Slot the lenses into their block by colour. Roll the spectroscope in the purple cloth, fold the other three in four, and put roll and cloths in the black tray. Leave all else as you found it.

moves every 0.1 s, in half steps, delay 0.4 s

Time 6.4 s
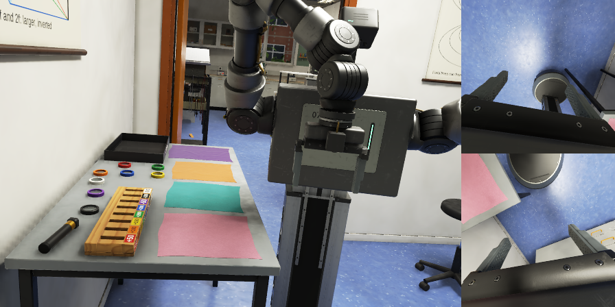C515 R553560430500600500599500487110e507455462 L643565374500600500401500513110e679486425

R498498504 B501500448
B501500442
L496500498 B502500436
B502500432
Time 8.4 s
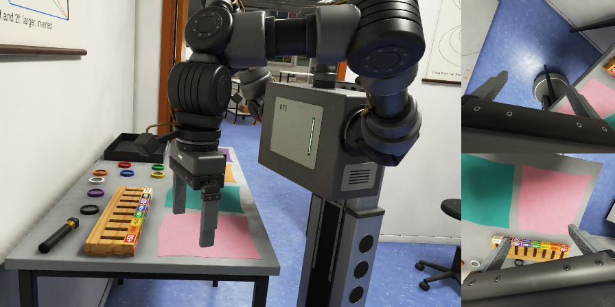C515 R485560493500600500543500410110e487455548 L486566387500600500457500590110e551486384

L503498497 B501500462
R501500498 B501500470
B501500478
B501500485
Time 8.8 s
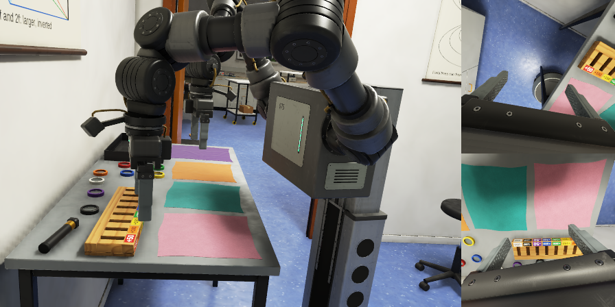C515 R481560509500600500527500404110e493455563 L464566404500600500473500596110e527486391

R501500498 L503500499 B500500493
L503500499
hold
L501500498
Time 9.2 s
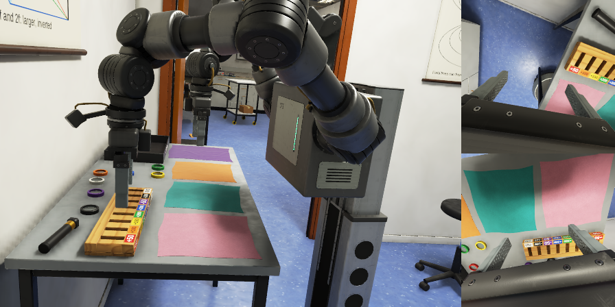C515 R480560517500600500518500402110e497455571 L454565414500600500482500598110e514486396

R500500500
hold
hold
hold
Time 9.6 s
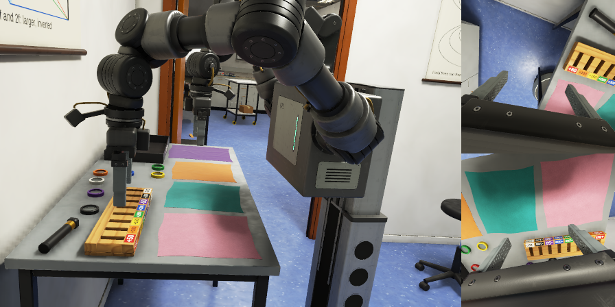C515 R481560518500600500518500402110e497455572 L454565415500600500482500598110e513486397

R496500505500506500500
R490502513499514497500e481510520
R482506521497520497500
R476508527497526497500
R474508530498530495500
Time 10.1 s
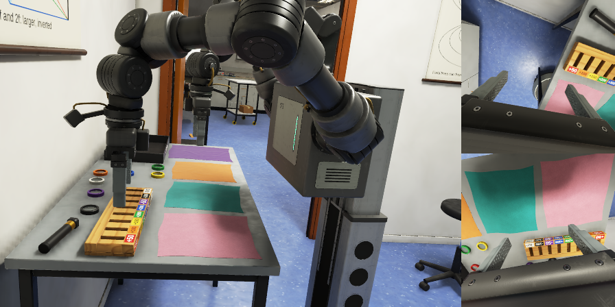C515 R481560518500600500518500402110e497455572 L454565414500600500482500598110e513486397

R474506530498534495496e472520540
R473506532498534495500e472522545
R471508533498534495495e472526545
R471508533498534495500e475526544
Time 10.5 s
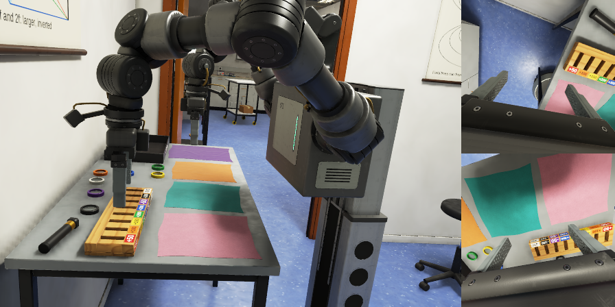C515 R477561521502600498503498400110e493458577 L454565414500600500482500598110e513486397

R471508531498536495500e476526546
R471506531498534495500e479526543
R471506531498534495500e479528545
R471506531498534495500
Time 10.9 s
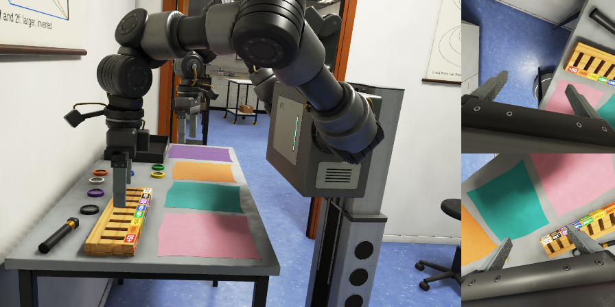C515 R471563528506600496478497402105e488462586 L454565414500600500482500598110e513486397

R471508531498534495497e484528543
R471508533498534495500e486530544
R471508533498534495500e486530544
R471508531498534495496
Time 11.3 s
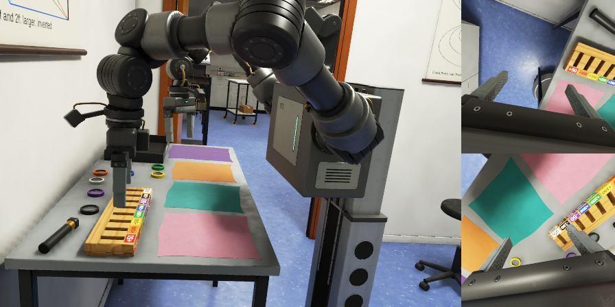C515 R465564535508599492453497412105e483468596 L454565414500600500482500598110e513486397

R471508531498534495497
R471508531498534495500e493530538
R471508531497534497500e492538544
R469508532494534498500
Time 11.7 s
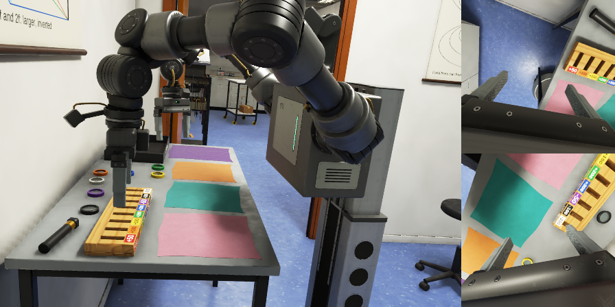C515 R458566542510599488432497427102e479475605 L454565414500600500482500598110e513486397

R469508532494534498497
R471510533494534499500
R471512531493534501500
R469512532493534501500
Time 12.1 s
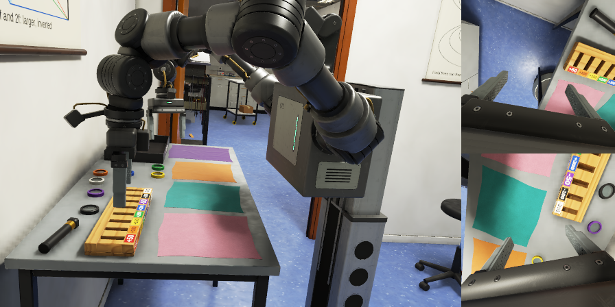C515 R452568549510598483415499447099e478481614 L454566414500600500482500598110e513486397

R469510532491534501497
R469510532491534501500
R469512532493534501500e506536542
R468512534493534501500e506540542
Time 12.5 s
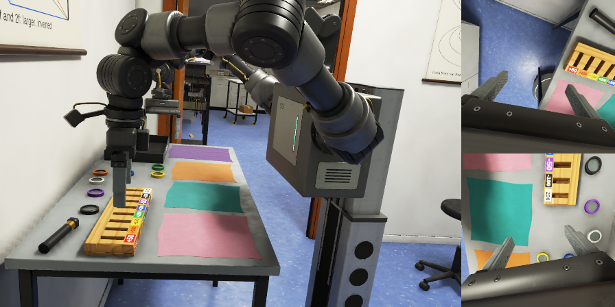C515 R446570556505597476405498470096e479487623 L454565414500600500482500598110e513486397

R468512534493534501496e510532537
R466510533490534502500e514526534
R469510532490534502500
R468510534493534501500
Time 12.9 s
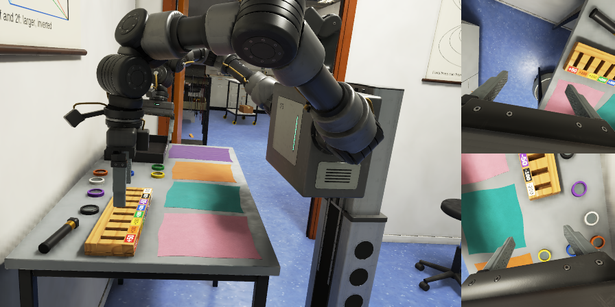C515 R439572563498595470400496496093e480494632 L454565414500600500482500598110e513486397

R468512534493534501497
R468512534493534501500
R468512534491534501500
R468510534491534501500
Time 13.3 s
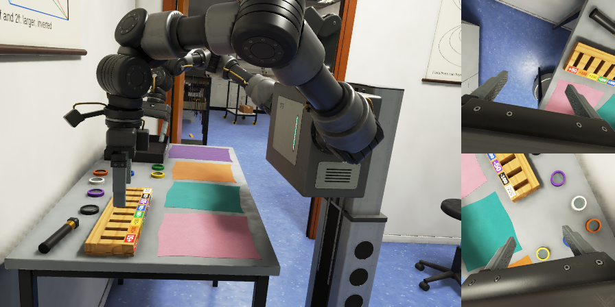C515 R432575571488593465402496522089e483500640 L454565414500600500482500598110e513486397

R468510534492534503496
R471512533494534504500
R473514532494534504500
R474514530496534505500
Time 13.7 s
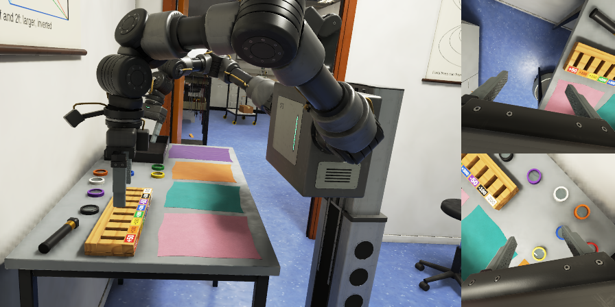C515 R425577578479591464411498546086e485505645 L454565414500600500482500598110e513486397

R478516527497534507500
R480516526496534509500e509510510
R482518527498534510497
R482518527498532510500
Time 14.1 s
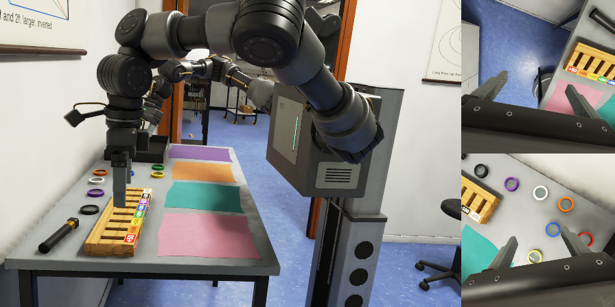C515 R418580586468588466426499567082e488510649 L454565414500600500482500598110e513486397

R482518527499532508500
R482518527499534508500
R482518527499534508500
R482518527499534508500
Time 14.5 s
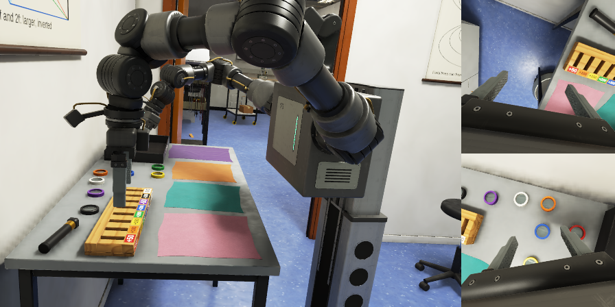C515 R414584592455585474446497584082e489512651 L454565414500600500482500598110e513486397

R482516527498534510500
R484518528498534510500
R484518528499534508497e486518492
R484518528499534508500
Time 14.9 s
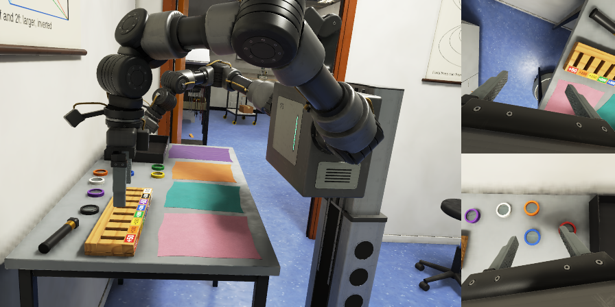C515 R410588598444582485469496595079e489515652 L454565414500600500482500598110e513486397

R484518528498534510500
R484516528498534510500
R486518529499534508500
R486516527499532508500
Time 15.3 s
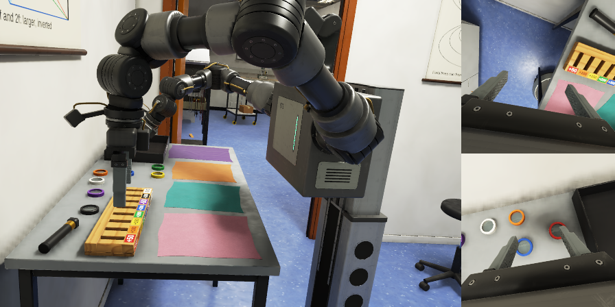C515 R406592604437578500494496600079e486518650 L454565414500600500482500598110e513486397

R488516523499528506500
R490512518499522506500
R494508515500516504500
R497502507499508502500
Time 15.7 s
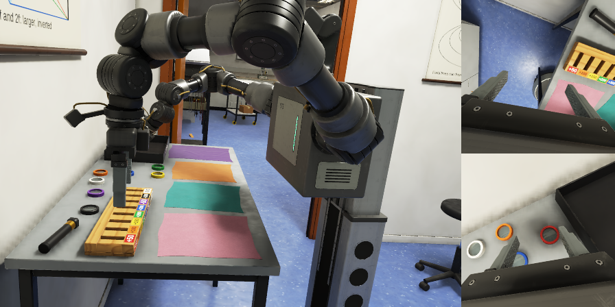C515 R402596610434574515520498598076e482521647 L454565414500600500482500598110e513486397

hold
hold
R499510502
R498520506500500500497
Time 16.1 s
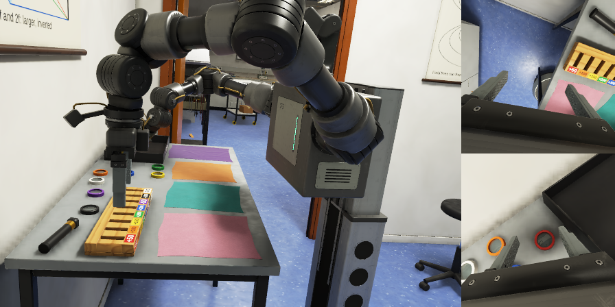C515 R400598615434571526537500593076e478522643 L454565414500600500482500598110e513486397

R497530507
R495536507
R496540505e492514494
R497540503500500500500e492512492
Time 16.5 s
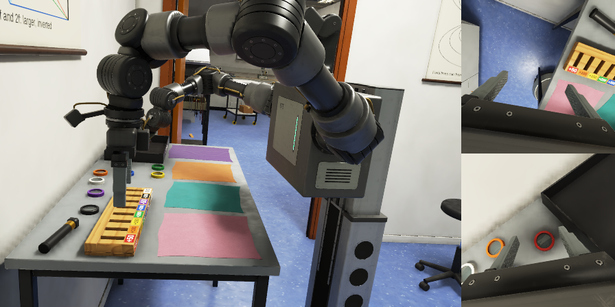C515 R400599615434571526537500593076e478522643 L454565414500600500482500598110e513486397

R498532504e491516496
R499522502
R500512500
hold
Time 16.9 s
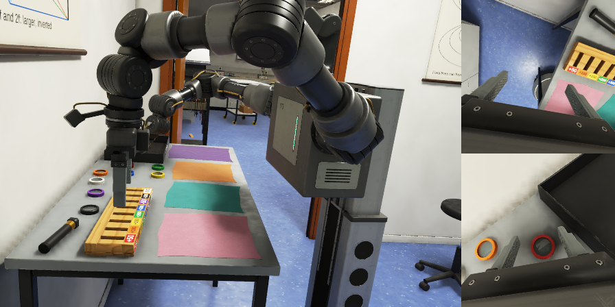C515 R399607616434571526538500593073e477526642 L454565415500600500482500598110e513486397

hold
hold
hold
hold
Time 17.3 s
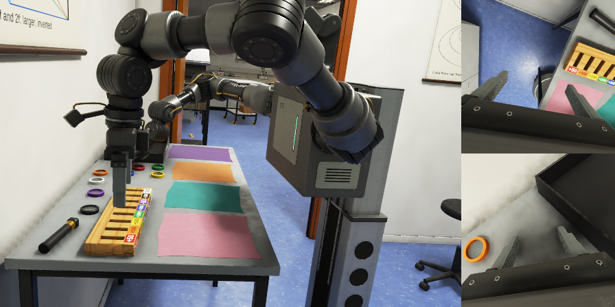C515 R399612617435571526538500593073e476529642 L454565414500600500482500598110e513486397

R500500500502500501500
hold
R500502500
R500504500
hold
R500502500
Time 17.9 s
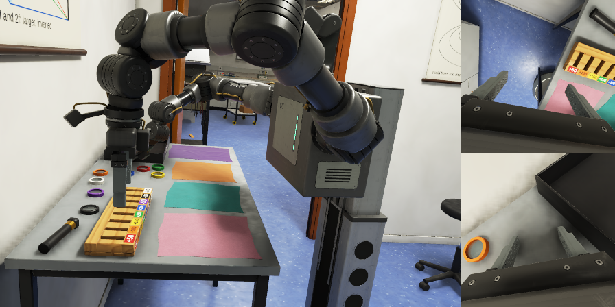C515 R399612617434571527538500593073e476529641 L454565414500600500482500598110e513486397

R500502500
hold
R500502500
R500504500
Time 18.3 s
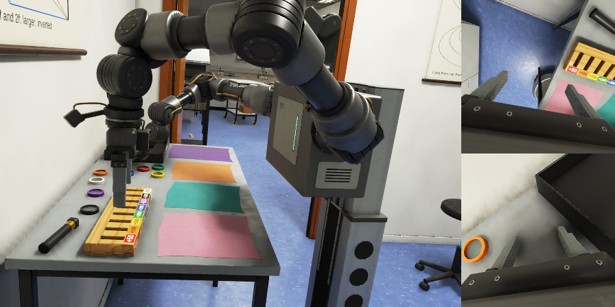C515 R398613617434570527538500593073e476529641 L454565414500600500482500598110e513486397

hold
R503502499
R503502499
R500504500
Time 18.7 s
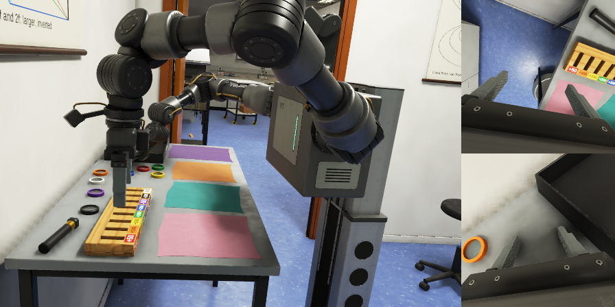C515 R398613617434570527538500593073e476529641 L454565414500600500482500598110e513486397

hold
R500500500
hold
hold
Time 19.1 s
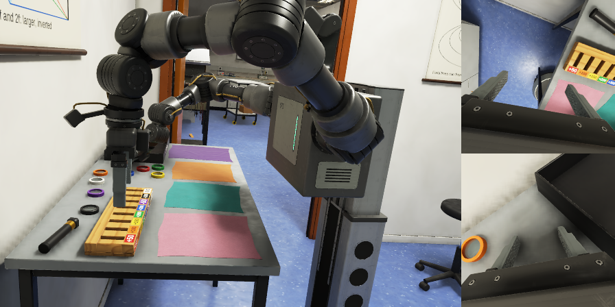C515 R399614616434570527538500593073e476530641 L454565414500600500482500598110e513486397

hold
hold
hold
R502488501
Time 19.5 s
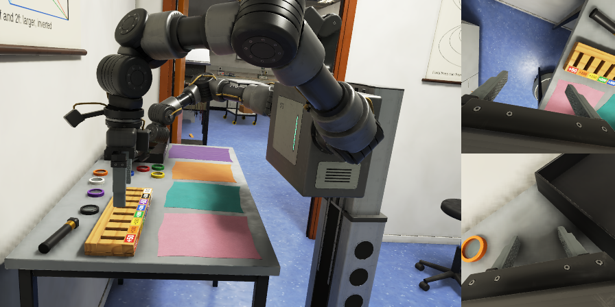C515 R399614616434570527538500593073e476530641 L454565414500600500482500598110e513486397

R504478500
R512470497500496500500
R521466492500490500500
R531470487500482500500
R539478484500476500500
R546488483499472497500
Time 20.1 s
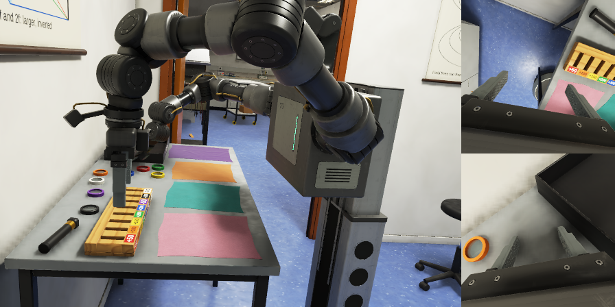C515 R399612617434570527538500593073e476528642 L454565414500600500482500598110e513486397

R550492480498468499500e561522556
R550492480500468500500
R546494485500470500500
R537494485500476500500
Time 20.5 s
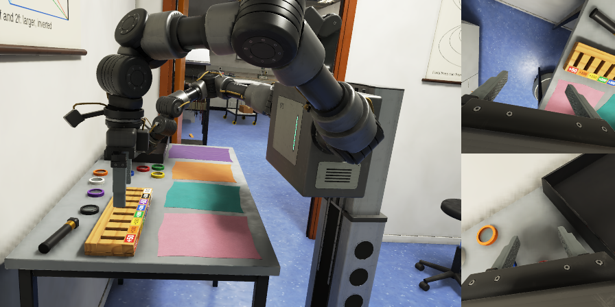C515 R405606614432570519526499597073e483526648 L454565414500600500482500598110e513486397

R526498489500484500500
R513498495498492499500
R503500497498496499500
hold
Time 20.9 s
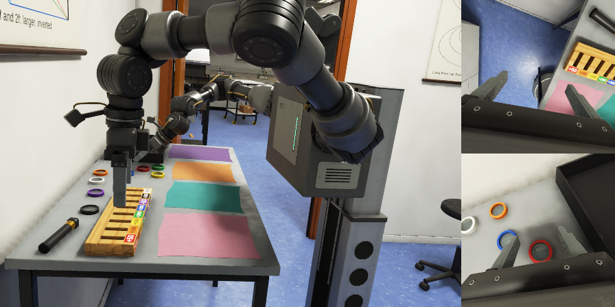C515 R416604610430571503503499600073e495530659 L454565415500600500482500598110e513486397

hold
R499506502
R499514502
R499522502
